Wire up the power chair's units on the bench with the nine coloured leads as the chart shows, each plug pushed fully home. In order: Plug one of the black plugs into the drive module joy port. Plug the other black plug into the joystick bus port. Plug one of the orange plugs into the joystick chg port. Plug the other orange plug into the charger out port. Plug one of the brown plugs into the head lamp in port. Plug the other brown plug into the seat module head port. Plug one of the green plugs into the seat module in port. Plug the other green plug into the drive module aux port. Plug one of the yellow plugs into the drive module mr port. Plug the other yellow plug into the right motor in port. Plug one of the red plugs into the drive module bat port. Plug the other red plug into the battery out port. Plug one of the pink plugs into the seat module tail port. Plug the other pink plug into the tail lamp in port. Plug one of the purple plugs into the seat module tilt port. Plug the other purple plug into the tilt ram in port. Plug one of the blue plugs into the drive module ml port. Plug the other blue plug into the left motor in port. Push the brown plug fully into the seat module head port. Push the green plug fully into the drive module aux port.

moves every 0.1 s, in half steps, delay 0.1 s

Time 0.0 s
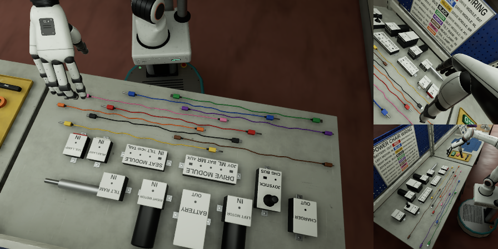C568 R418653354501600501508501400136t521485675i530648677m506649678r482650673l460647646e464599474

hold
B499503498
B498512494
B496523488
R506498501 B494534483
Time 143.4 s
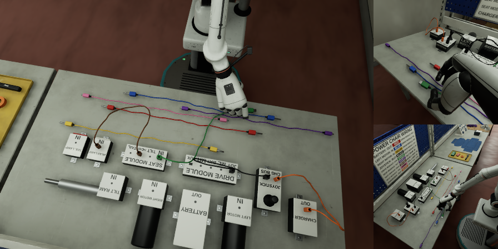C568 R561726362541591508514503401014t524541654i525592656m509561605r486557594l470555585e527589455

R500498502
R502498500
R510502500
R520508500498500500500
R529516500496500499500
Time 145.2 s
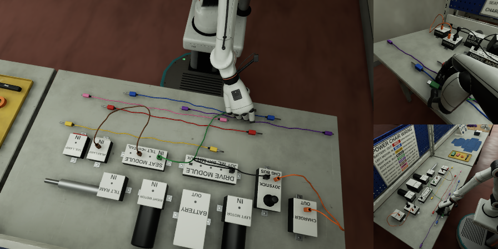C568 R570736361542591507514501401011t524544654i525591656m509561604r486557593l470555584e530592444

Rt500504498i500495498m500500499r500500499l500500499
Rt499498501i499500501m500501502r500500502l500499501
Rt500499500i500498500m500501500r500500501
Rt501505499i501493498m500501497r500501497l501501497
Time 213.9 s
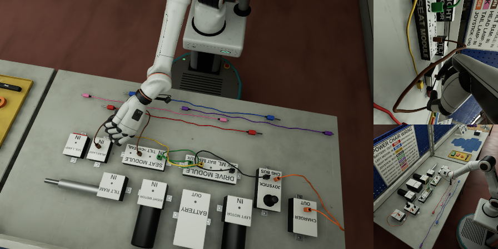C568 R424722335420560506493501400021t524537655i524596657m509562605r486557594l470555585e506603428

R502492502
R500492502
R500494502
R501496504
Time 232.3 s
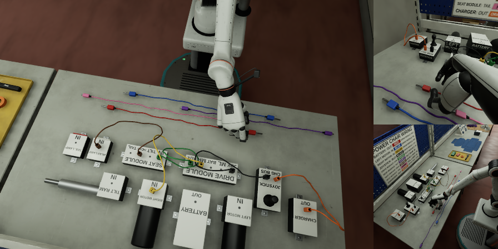C568 R563727335550587494486501401013t524542655i524591657m509562605r486557594l470555585e530594439

R527534500
R519532498
R510528500
R504520501
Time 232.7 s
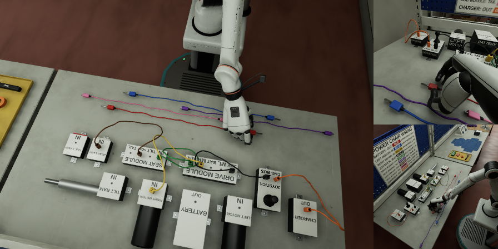C568 R569734334549587493484500401013t524542655i524591657m509562605r486557594l470555585e532597433

R500510502
hold
hold
hold
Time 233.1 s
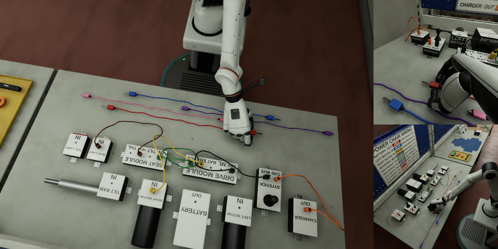C568 R569737334549587492484500401013t524542655i524591657m509562605r486557594l470555585e532598431

Rt500505500i501494500
hold
Ri501494500
Rt500502500i500494500
Rt500502500i500494500
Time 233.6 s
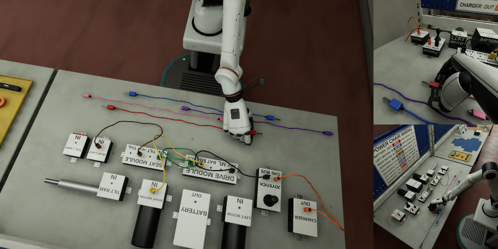C568 R569737334549587492484500401005t524547655i525585657m509562605r486557594l470555585e532598431

Rt500500499i500497498
Rt501507496i502492495m500500497r500500497l500501497
Rt502514493i503487492m500500495r500500496l501500496
Rt502516493i503486492r500500496l501501496
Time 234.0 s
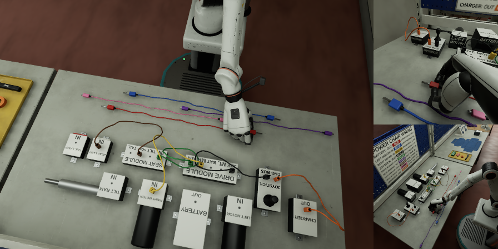C568 R569737334549587492484500401003t525547654i526582656m509562603r486557592l470556583e532598431

Rt502517493i503484492m500500495r500500496l501501496
Rm500500496r500500496
Rm500500496r500501496l501501497
Rt502516493m500500496r500501496l500501497
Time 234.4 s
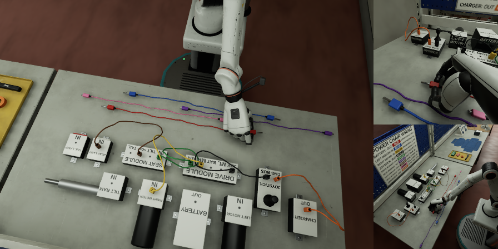C568 R569737335549587492484500401002t524549654i527582657m509562597r486557587l470557578e532598431

Rm500500496r500501496l500501497
R500490502498500500500m500500496r499501496l500501497
R501476504496498499500m500501496r499501496l500501497
R505458505494498499500
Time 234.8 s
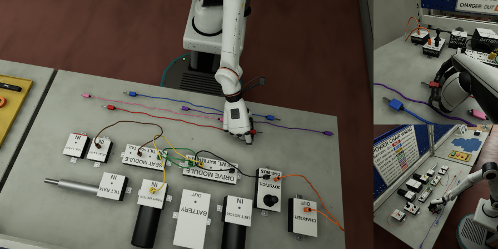C568 R569735334549587492484499401002t524549654i528582657m509562592r486559582l470558574e532597433

R509442504490498498500m500502498r500502498
R523448499495496503500
R544466495503494515500
R556480487507496524500
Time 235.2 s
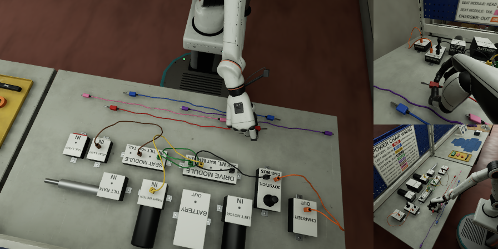C568 R573725334547587489487495401003t524549654i528582657m509564589r486560580l469559573e534594441

R551478482510500529500
R527468481510506531500
R494452478506512532500
R472444478503512533500
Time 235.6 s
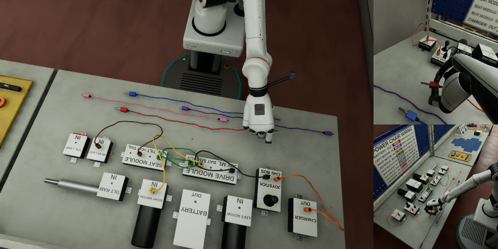C568 R580721330527596496485500401003t524549654i528582657m509564589r486560580l469559573e538593443

R462444476503510535500
R460448477503506535500
R460452477503504535500
R458454477505504536500
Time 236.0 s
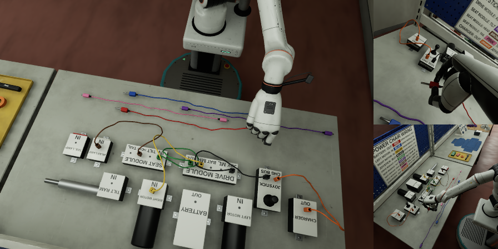C568 R571709325502600497479497402003t524549654i528582657m509564589r486560580l469559573e540593444

R458456477505504536500
R458458477505502536500t503516493r499501499
R456460476507500536500
R454462476509500537500
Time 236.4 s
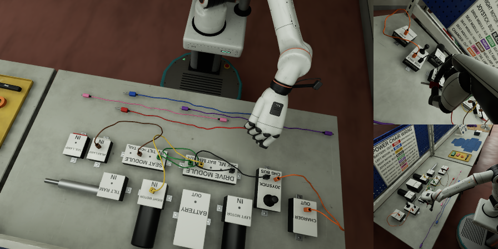C568 R561700320476597501478496403003t525549654i528582657m509564589r486561580l469559573e542595440

R452464476507502536500
R451468473507500536500
R451474473507500536500
R449478471505502536500
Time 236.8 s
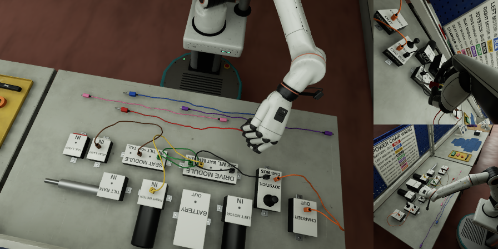C568 R549691314451587507479496402003t525549654i528582657m509564589r485561580l469559572e546599432

R449482471503502535500
R445486468501502533500
R444492468499506533500
R444500468498510530500
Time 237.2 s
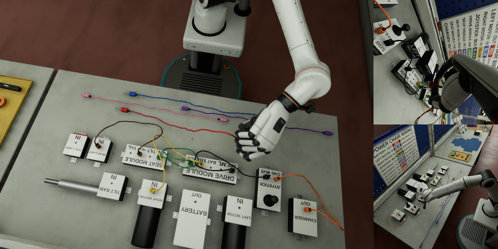C568 R537687307432572511478493403003t525549654i528582657m509564589r485561580l469559572e548606424

R447510468496512528500
R449522469496514528500t504516493
R457536472497512524500
R467550481501508516500
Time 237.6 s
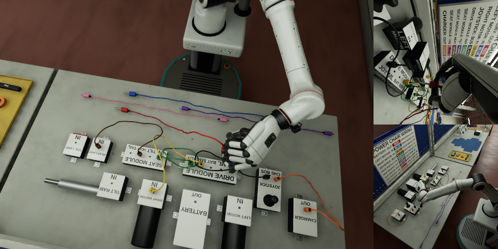C568 R525690300420557517470487406003t525549654i528582657m509564589r485561580l469559572e551617412

R480558490504504511500
R491560496507500506500
R496560499507498504500
R498550502505500503500
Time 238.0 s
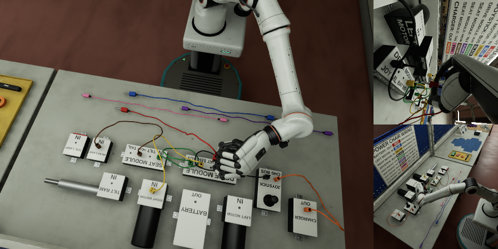C568 R522702298417551522468489406003t526548654i528582657m509564589r485561580l469559572e552625405

R500538502504500501500
R500522502
R499508504
hold
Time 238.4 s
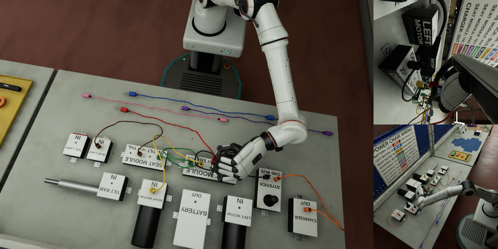C568 R521709298416549524468491406003t526548654i528582657m509564589r485561580l469559572e553629403

R498498502
R498498502
hold
hold
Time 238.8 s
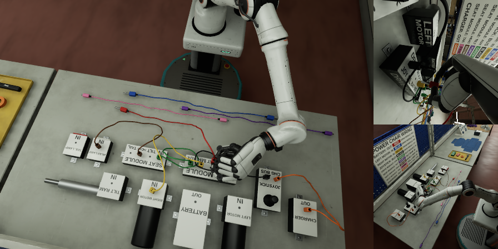C568 R521710298416549523468491406003t526548654i528582657m509564589r485561580l469559572e553628403

hold
R500508502506500501500
R498518502510502502500
R496520499512504502500
R497514497510504502500t501517493i502483491
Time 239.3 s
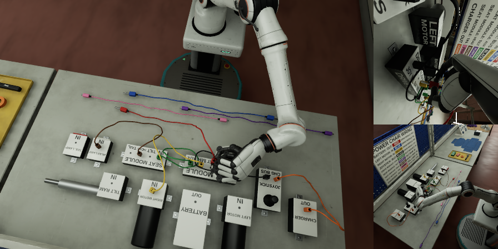C568 R521713298416547528467496406003t526548654i528582657m509564589r485561580l469559572e554633401

R497508493
R494502491502500500500
R494498491
R495500495
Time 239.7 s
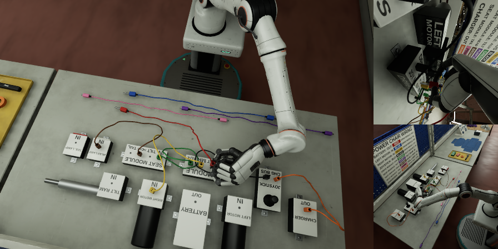C568 R521714296416545530466499406003t525549654i531581657m509564589r485561580l469559572e554637399

hold
R498498502
hold
hold
R500494502491502504500
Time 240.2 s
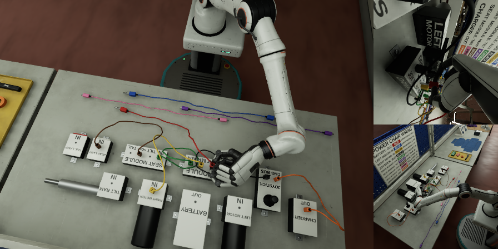C568 R521714295416546530466499406003t525549654i531581657m509564589r485561580l469559572e554637398

R499492504484506509500
R501494504483508511500
R500496502486506509500
R500496502491504506500
